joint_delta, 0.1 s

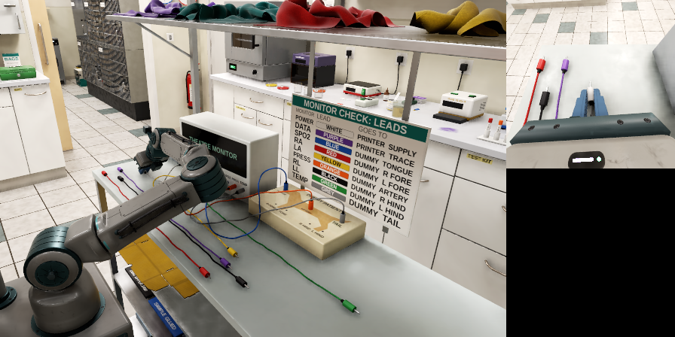R joints 20 69 93 107 -58 44 -16, 441 415 876, -10 69 -71, 99 13 0, 12. Torso joints 352. Base. Camera -20 -827 1437, 56 72 -40, 79 -61 1

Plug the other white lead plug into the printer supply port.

R489495507483514531484488 B500500500
